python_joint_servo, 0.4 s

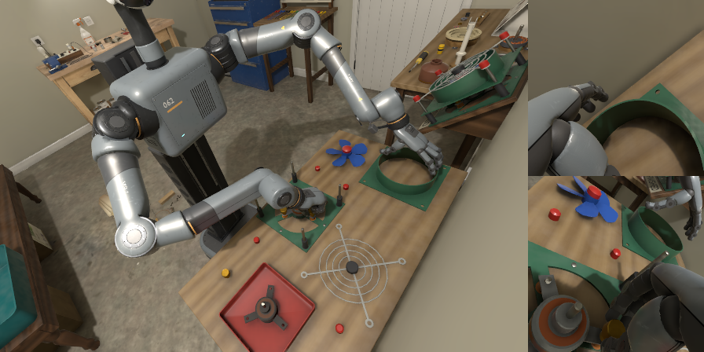R joints 42 42 -62 108 53 -52 6, 521 7 49, 0 -1 -100, 46 89 -1, 16, tips 15 32 123, 25 64 124, 6 64 124, -14 43 56. L joints 84 59 -118 77 76 -16 48, 719 313 74, 0 0 -100, -99 14 0, 96, tips 17 37 106, 32 -130 107, 6 -131 107, -20 -131 104. Torso joints 657. Base. Camera 772 -376 731, -51 47 -72, 80 57 -20
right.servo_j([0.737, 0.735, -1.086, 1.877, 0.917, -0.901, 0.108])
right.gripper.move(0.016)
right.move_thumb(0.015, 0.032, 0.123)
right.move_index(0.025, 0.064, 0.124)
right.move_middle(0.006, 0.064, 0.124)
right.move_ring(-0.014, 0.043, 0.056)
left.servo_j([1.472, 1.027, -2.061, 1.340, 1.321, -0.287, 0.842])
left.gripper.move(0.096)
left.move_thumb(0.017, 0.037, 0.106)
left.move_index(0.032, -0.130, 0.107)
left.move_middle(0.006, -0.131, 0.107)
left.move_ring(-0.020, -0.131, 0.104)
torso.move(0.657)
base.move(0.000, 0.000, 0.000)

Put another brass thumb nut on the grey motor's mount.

right.servo_j([0.531, 0.493, -1.045, 1.883, 0.150, -1.312, 1.029])
right.gripper.move(0.001)
right.move_thumb(0.020, 0.058, 0.113)
right.move_index(0.024, 0.050, 0.119)
right.move_middle(0.006, 0.049, 0.118)
right.move_ring(-0.013, 0.042, 0.056)
left.servo_j([1.471, 1.025, -2.061, 1.336, 1.326, -0.285, 0.838])
left.move_thumb(0.017, 0.037, 0.107)
left.move_middle(0.006, -0.130, 0.108)
left.move_ring(-0.021, -0.131, 0.104)
